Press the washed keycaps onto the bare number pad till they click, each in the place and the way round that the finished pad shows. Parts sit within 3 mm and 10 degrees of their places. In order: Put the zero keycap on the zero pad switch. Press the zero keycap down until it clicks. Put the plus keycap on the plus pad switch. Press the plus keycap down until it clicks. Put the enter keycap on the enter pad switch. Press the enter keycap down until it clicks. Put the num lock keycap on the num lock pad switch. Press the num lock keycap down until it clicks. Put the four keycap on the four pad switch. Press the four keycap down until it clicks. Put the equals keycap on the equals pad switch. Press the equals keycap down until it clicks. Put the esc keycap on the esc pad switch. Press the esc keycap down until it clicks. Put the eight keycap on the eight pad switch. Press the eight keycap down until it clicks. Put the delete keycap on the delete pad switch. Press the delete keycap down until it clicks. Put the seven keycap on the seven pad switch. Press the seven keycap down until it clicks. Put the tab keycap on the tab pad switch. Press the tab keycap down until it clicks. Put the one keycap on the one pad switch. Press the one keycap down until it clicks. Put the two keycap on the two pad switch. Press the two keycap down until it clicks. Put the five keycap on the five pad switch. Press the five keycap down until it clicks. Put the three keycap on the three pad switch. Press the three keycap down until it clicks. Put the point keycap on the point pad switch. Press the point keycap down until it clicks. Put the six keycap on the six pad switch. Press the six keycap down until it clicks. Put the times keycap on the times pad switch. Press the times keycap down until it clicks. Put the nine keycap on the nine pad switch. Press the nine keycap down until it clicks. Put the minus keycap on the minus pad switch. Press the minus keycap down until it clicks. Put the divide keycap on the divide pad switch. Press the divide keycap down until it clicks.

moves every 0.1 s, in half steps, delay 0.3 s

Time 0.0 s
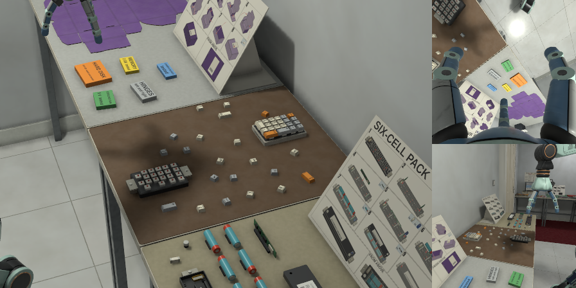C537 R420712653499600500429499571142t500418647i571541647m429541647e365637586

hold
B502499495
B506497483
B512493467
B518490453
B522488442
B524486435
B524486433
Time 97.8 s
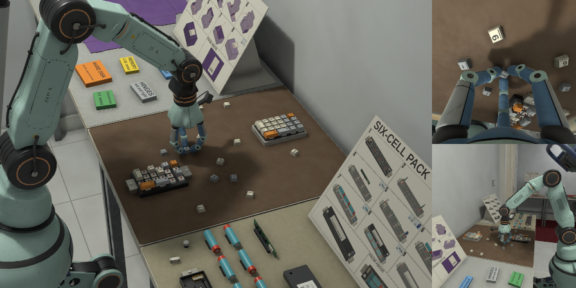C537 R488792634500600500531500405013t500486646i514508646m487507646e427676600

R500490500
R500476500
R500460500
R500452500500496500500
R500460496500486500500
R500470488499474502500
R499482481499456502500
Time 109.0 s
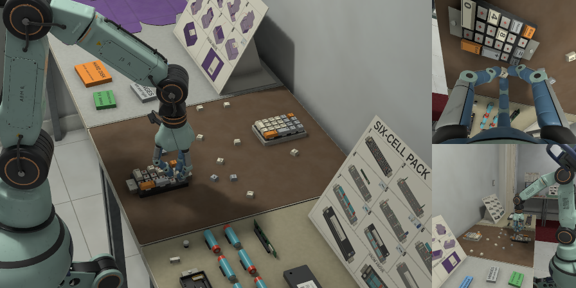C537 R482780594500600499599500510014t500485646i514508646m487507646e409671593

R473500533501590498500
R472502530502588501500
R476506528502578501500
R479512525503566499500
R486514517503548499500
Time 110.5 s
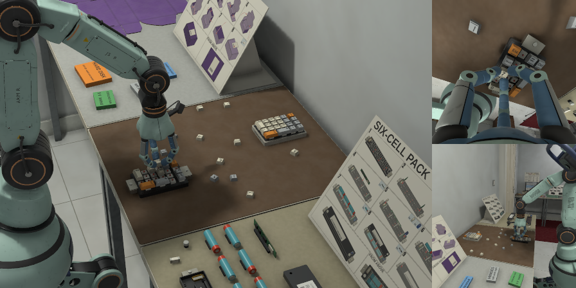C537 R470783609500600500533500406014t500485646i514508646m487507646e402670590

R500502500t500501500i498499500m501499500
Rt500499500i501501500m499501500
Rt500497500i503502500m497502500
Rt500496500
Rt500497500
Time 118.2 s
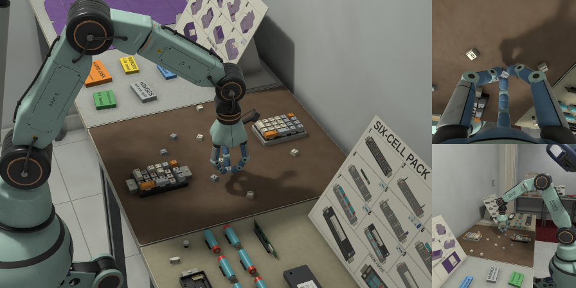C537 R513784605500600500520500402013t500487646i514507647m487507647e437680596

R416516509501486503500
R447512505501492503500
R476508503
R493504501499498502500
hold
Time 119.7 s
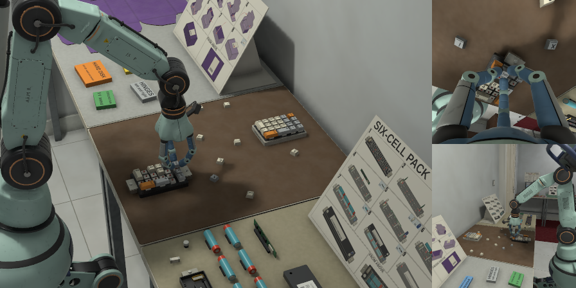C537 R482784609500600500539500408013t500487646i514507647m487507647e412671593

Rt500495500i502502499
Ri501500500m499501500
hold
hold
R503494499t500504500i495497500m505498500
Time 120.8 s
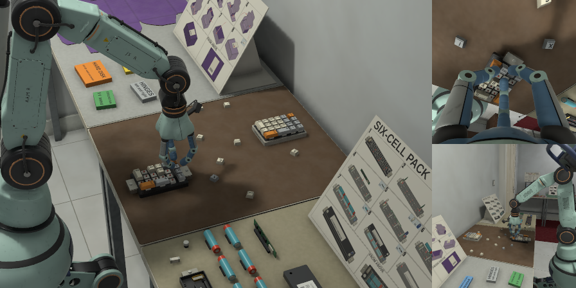C537 R482783608500600500539500408016t500484646i514508647m486508647e412671593

R500502500t500506500m505497500
R500506500t500505500i496498500m505497500
R500510500t500505500i496498500m505497500
R500512500t500502499i498499499m503499498
R500514500t500505498i495497497m506497497
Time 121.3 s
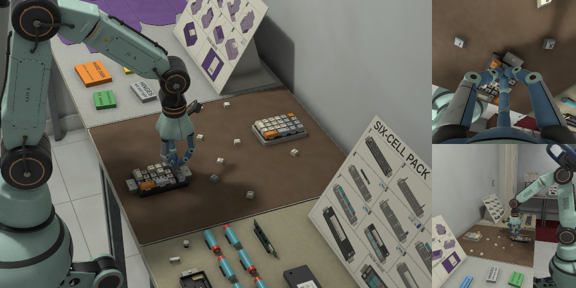C537 R482783608500600500539500408003t500490647i508505646m492505647e412671593

R499516502t500506497i494497497m507496496
hold
hold
R502500501
R504488500500498500500t500505498i495497498m506497498
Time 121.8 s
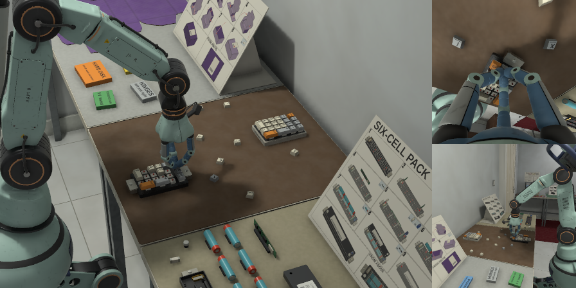C537 R482784608500600500539500408000t500493647i507504646m494503647e413671593

R515478494500492500500t500500498i499499498m502499498
R530476487500482500500t500492499i507504499m493504499
R553486479500470500500t500487499i512507499m488507499
R574496469500458500500t500487500m488507500
R591500463500448500500i508505501
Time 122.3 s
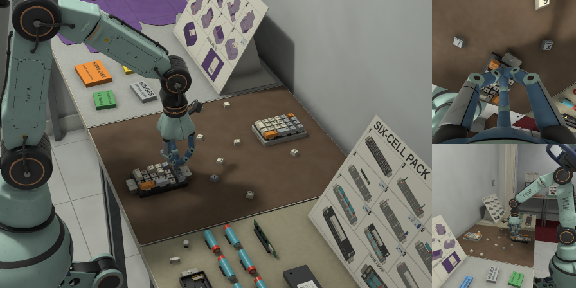C537 R483782608500600500542500409000t500492647i507504647m494504647e412671593

R601500457500442500500
R605500454498440499500
R604500456498442499500
R591506463498448499500
R576512469498456499500
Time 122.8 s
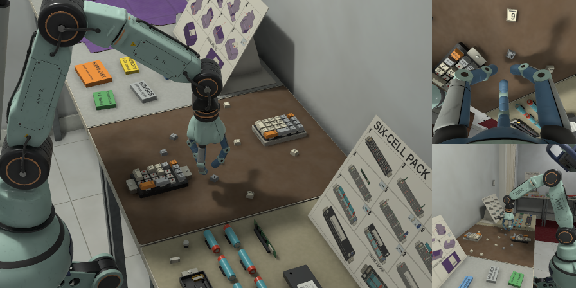C537 R504780599499600501575501434027t500478646i519511646m482511646e428676594

R554514477499468497500
R533512486499480497500
R515506494
R504502500500498500500
hold
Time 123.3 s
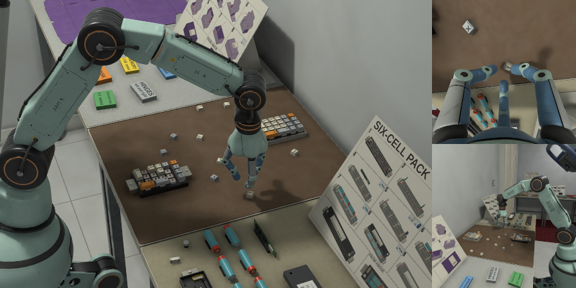C537 R527782590499600500596501473028t500478646i519511647m481511646e447686592

R500500500
R500502500
R499512497
R499524497500502500500
R499530497
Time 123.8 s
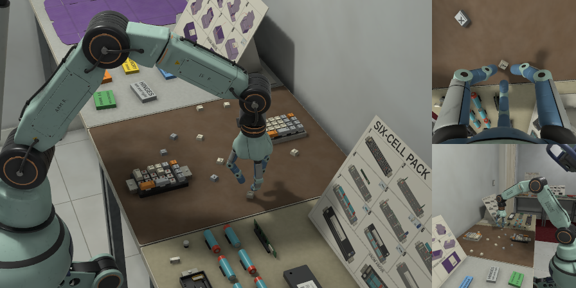C537 R529783589500600500597500477028t500478646i519511647m481511646e449687592

R498532499
R498528499
R500520500
R500512500t500503499i495497498m504497498
Rt500504500i496498500m504498500
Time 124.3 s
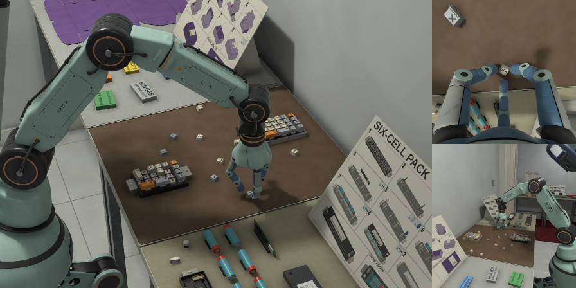C537 R529790588500600500597500476028t500478646i519511647m481511646e451689592

R500502500i496498500
Rt500503501i498498501m502499501
Rt500504500i497498500m503498500
Rt500504500i496498500m504498500
Rt500505500i496498500m504498500
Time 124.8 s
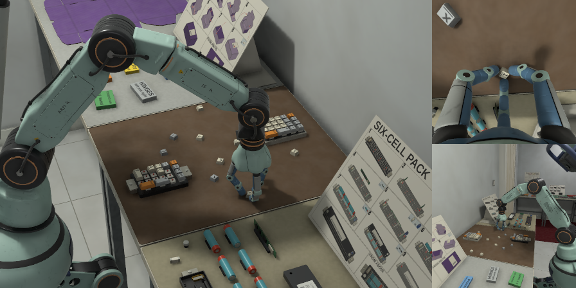C537 R529792588500600500597500476020t500481646i515509646m484509646e452689592

Rt500504500i500501500m500501500
R500502500500502500500t500502499i497498498m504498498
Rt500503497i493497496m507496496
Ri493496497
R500502500t500504498m507496497
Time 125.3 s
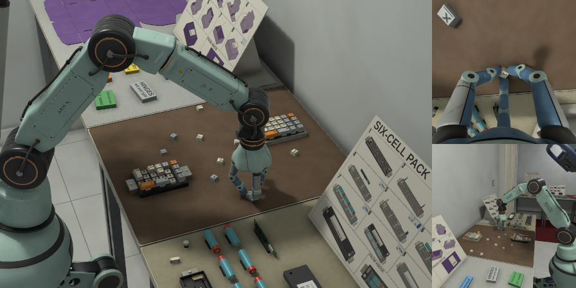C537 R529792588500600500597500476016t500486647i514508647m486508647e452689592

hold
hold
R500488500m507497497
R497474501500498500500
R484462505500494500500
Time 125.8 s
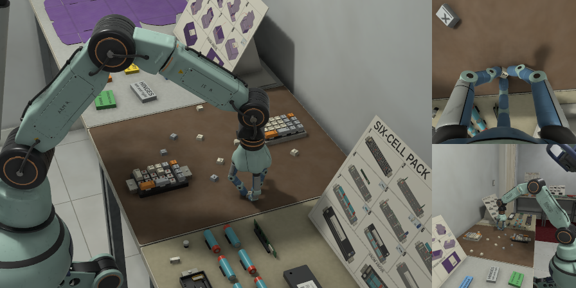C537 R529792588500600500597500475014t500486646i513507646m486507646e452689592

R463454509500492500500
R439458517500486500500
R418468521500478500500
R397482526499472502500
R384494530499470502500
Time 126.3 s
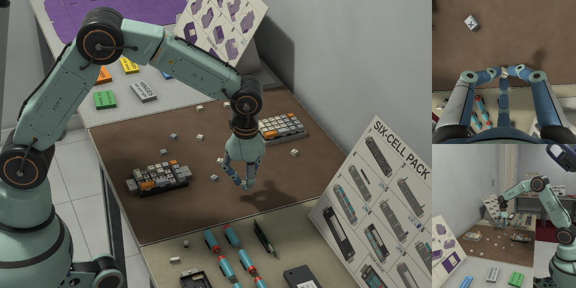C537 R523783590501600500598499480014t500486646i514507646m487507646e446685592

R381500531499468502500
R381502531501468503500
R378502532501468503500t500503499i493498497m507498497
R381502531501470503500
R394506527501474503500
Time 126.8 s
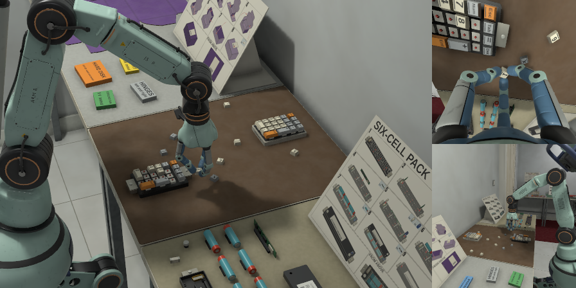C537 R494780597501600499600499508014t500486646i514507646m487507646e421674594

R412512523501476503500
R439514517501484503500
R462512511501490503500
R484508505
hold
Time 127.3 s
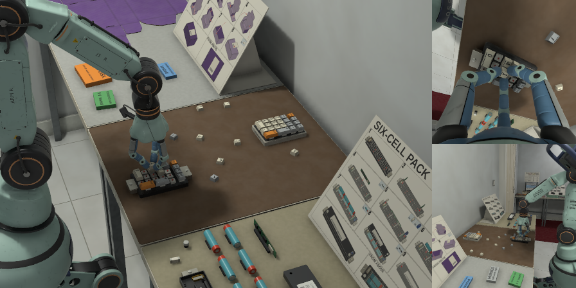C537 R465782604501600500595499533014t500486646i514507646m487507646e396669589

R500500500
hold
hold
R498502499500498500500
R496504498
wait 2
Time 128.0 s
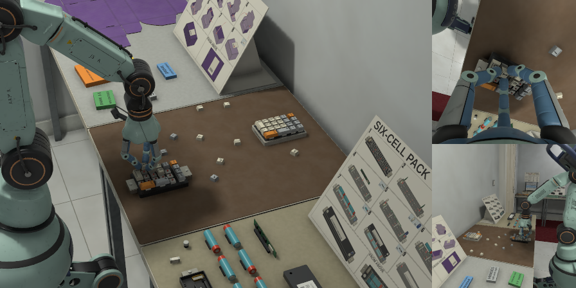C537 R462783605500600500594500535014t500486646i514507646m487507646e393669588

hold
R500502500t500502499i494498498m505498498
Rt500501499i498499499m502499499
Rt500499500i501501500m499501500
Rt500497500i503502500m497502500
Rt500495500i504502500m496502500
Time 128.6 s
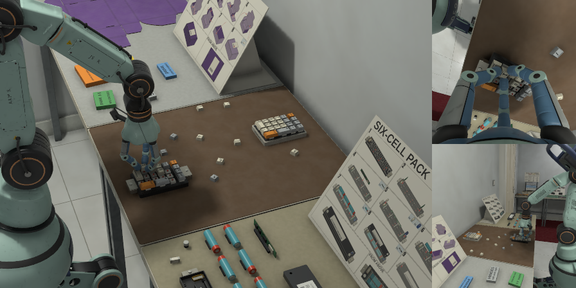C537 R461784605500600500593500536014t500486646i514507647m487508647e393669588

Rt500496500m497502500
Rt500497500i502501500
hold
hold
hold
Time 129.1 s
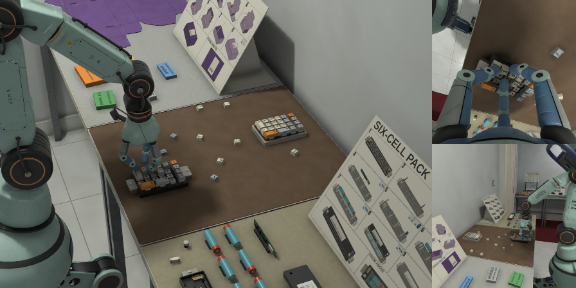C537 R461784605500600500593500536024t500481646i518510647m482510647e393669588

R499496502t500504501i495498500m505497500
R501492503
Ri495498500
Rt500506500i495497500m505497500
Rt500506500i495497500m505497500
Rt500506500i495497500m505497500
R499502502t500506500i495497500m505497500
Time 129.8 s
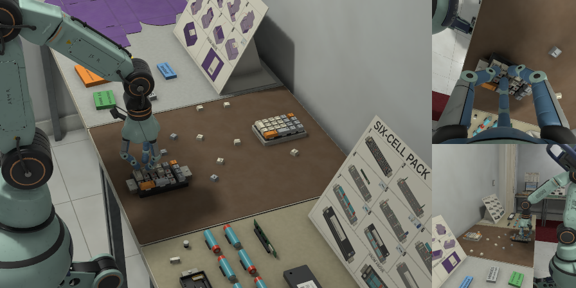C537 R461783605500600500593500536015t500484647i513508647m487508647e393669588

Rt500506500i495497500m505497500
R500506500t500504499i496498499m504498499
R500508500500502500500t500508496i490494494m510494494
R500506500500514500500t500506497i493496496m507496496
R500504500500526500500
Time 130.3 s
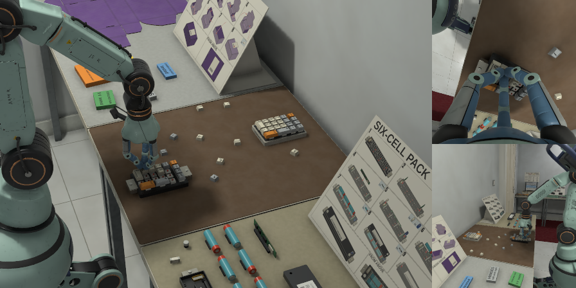C537 R461783606500600500593500536000t500493648i507504648m493504648e393669588

R500504500500520500500t500507496i491495495m509495495
R500506500
R500510500
R500514500
hold
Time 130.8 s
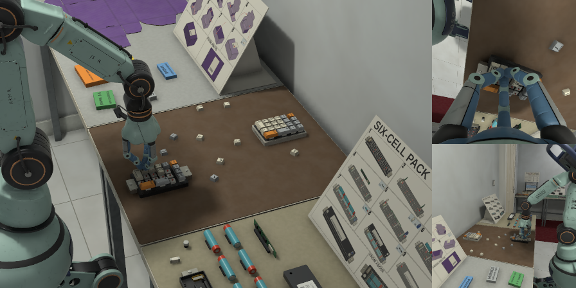C537 R461784606500600500597500524000t500493647i506504647m494504647e394669588

R498514499t500508497
hold
hold
R500500500
R502488501500498500500t500507497i492495496m508495496
R516478509500490500500t500501498i497498497m503498497
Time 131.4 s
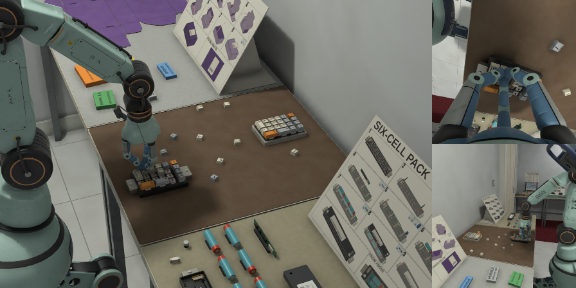C537 R461784606500600500597500524000t500493647i506504647m494504647e394669588

R532476520500478500500t500492499i506503499m494503499
R557486533499462502500t500487499i512506499m488507499
R577496547500448500500t500486500i512507500m488507500
R595500556500436500500
R604500564500428500500
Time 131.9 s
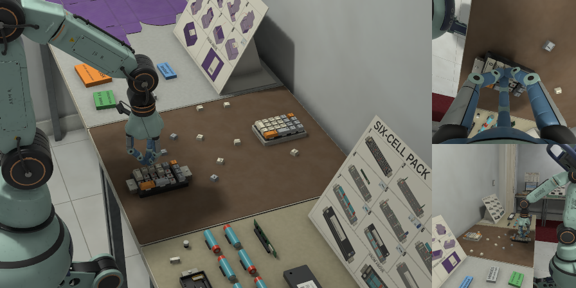C537 R465781608500600500595500532001t500492647i507504646m493504646e395669588

R610500566500426500500t500499500
R611500567501424498500
R611500567501424498500
R608502565501426498500
R596506557501434498500
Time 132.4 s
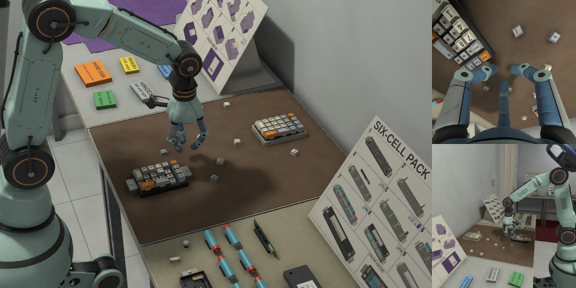C537 R490780623499600499560501580028t500478647i519511646m481511646e421674596

R581510548501446498500
R557512533501462498500
R534512521501476498500
R516508509501488498500
R505502503501496498500
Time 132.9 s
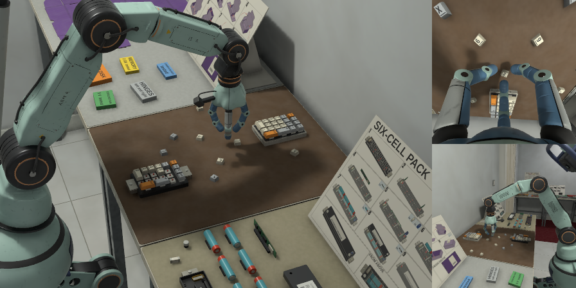C537 R518781640499600499499501600028t500478647i519511646m481511646e444687607

hold
hold
R500512500
R498524499500504500500
R498530499
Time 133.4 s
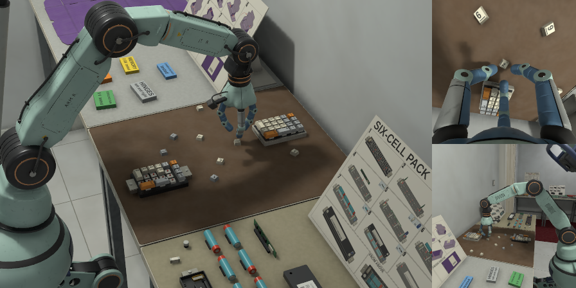C537 R522783643500600500488500599028t500478647i519511646m481511646e448690609

R501532498
R501528498
R500520500
R499512502t500504499i496497499m504497499
Rt500505500i496498500m504498500
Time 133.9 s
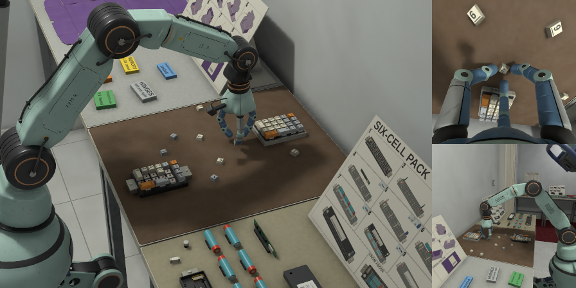C537 R522789643500600500489500599028t500478647i519511646m481511646e450691609

R500502500
Rt500504501i497498501m503498501
Rt500504500i497498500m504498500
Rt500505500i496498500m504498500
Rt500505500i495497500m502499500
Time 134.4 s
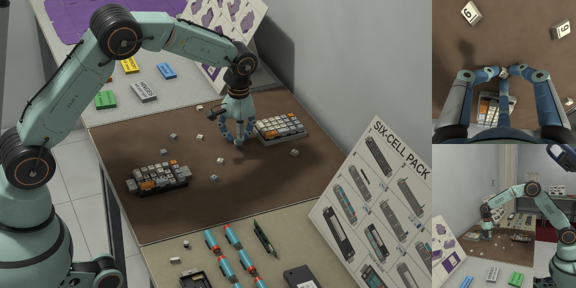C537 R522792643500600500489500599021t500482646i516509646m484509646e451692610

Rt500503498i496498498m504498498
Rt500504497i494497496m506496496
Rm507496496
Ri495497497m506497497
hold
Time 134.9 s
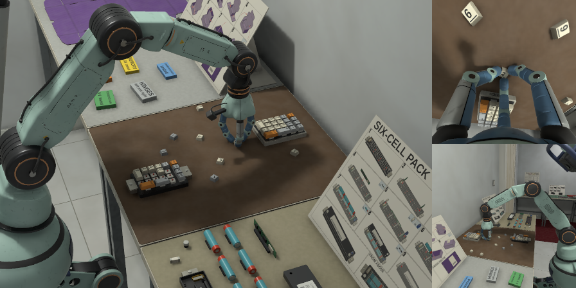C537 R522792643500600500489500599015t500486647i514508647m486508647e451692610

hold
R500488500
R500474500
R498460499
R498454499500504500500
R490460493500514500500
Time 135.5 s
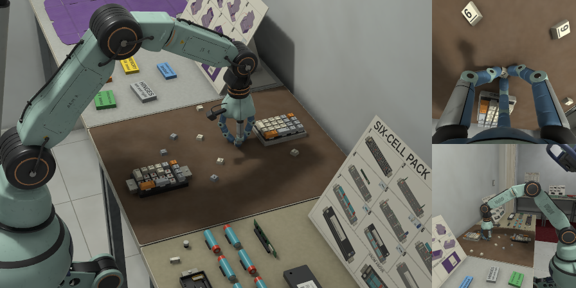C537 R522791643500600500489500599014t500486646i514508646m487508646e450692610

R481470485500528500500
R467482477500546500500
R455494469500564500500
R442500460500580500500
R435500456500588500500
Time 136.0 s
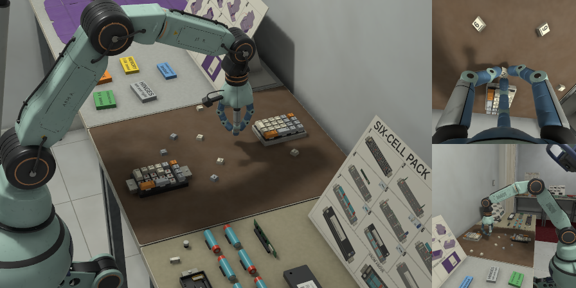C537 R520781641500600500501500600014t500486646i514508646m487508646e445688607

R434498455500592500500
R435500453500594500500
R435500453500594500500
R434500455502594501500
R434500455502594501500
